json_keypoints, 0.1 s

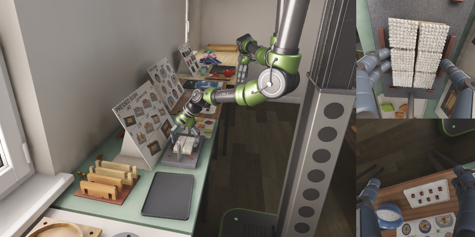R 198 -537 1006, 0 0 -100, 21 98 0, 126, tips 0 -73 146, 12 71 147, -12 71 147. L 429 51 842, 0 0 -100, 100 2 0, 85, tips 0 52 145, 12 -51 147, -12 -50 146. Base. Camera 198 1061 1428, 23 -88 -41, -97 -25 0
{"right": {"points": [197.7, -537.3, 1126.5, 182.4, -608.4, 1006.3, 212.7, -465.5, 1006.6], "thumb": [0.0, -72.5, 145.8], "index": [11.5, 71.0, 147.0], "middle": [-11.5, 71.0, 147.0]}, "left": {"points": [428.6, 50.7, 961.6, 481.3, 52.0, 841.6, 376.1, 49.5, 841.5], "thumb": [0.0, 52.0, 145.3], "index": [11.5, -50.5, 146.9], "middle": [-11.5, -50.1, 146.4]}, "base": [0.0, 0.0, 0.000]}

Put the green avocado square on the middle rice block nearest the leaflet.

{"right": {"points": [216.7, -492.4, 1105.6, 184.0, -546.1, 985.4, 249.0, -437.9, 985.7], "thumb": [0.0, -61.0, 145.3], "index": [11.5, 60.1, 146.5], "middle": [-11.5, 60.1, 146.5]}, "left": {"points": [428.7, 50.8, 962.3, 484.8, 52.1, 842.4, 372.8, 49.5, 842.3], "thumb": [0.0, 54.7, 145.3], "index": [11.5, -53.4, 146.8], "middle": [-11.5, -53.5, 146.3]}}
